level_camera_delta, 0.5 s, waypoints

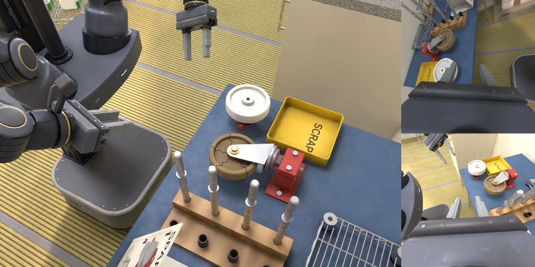R -182 525 430, 57 59 58, 73 -3 -69, 34. L -30 610 729, 0 64 -77, -79 47 40, 56. Base. Camera 778, -3 80 60, 100 3 0

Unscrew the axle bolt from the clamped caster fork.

R628516517467499537500 L477574393525490444500 B500500500
